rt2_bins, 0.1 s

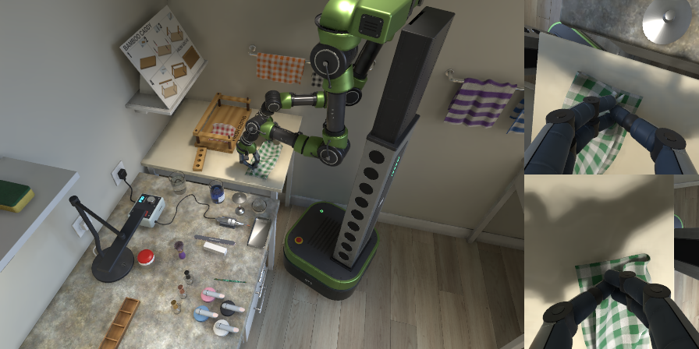R 431 66 54, -21 -8 -97, -93 -29 23, 0, tips 0 -5 146, 12 0 147, -12 6 147. L 377 273 58, -20 -8 -98, 81 54 -21, 0, tips 0 7 144, 12 -4 146, -12 -3 146. Base. Camera -340 1166 1219, 41 -55 -73, -80 -60 0

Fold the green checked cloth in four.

0 129 129 124 128 130 128 255 128 128 128 128 128 128 128 128 128 130 128 124 127 130 128 255 128 128 128 128 128 128 128 128 128 128 128 128
